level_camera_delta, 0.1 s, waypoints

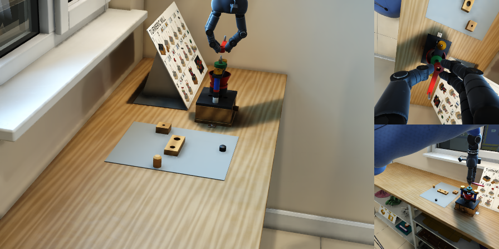R 146 568 1825, -6 100 4, -100 -6 -6, 11, tips 0 -17 176, 15 18 178, -15 17 178. Base. Camera 814, 2 42 91, 100 -6 0

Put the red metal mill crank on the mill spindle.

R500511501499502496489t500514495i500487495m500489496 B500500500
